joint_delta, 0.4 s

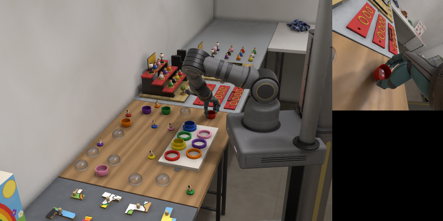R joints 8 67 -52 110 25 26 78, 194 -378 27, 0 0 -100, -78 -63 0, 41, tips 13 11 104, 18 66 105, 3 65 105. Torso joints 552. Base. Camera 455 1305 936, -2 -89 -46, -100 4 -3

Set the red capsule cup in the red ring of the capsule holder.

R391388439604452485449486t501514498i500490499m500495499 B500500500
